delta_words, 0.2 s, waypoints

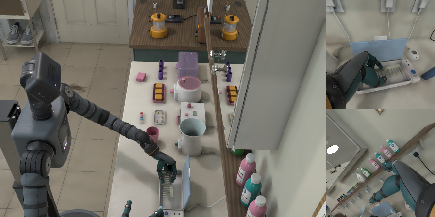R -42 999 611, 44 -2 90, 87 -23 -44, 96, tips 15 -12 123, 21 106 124, 4 106 125, -13 107 122, -28 104 102. L 47 1309 947, 6 79 -61, -100 0 -10, 17, tips 15 -24 124, 16 -66 125, 6 -45 63, -11 -43 56, -22 -42 51. Camera 1396, 1 68 74, 100 -2 0

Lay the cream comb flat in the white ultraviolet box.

R right 0 tipaway 0 L right 16 down 10 near 13 cw 6 close 15t501481495i502517494m500500500r500500500l501501501
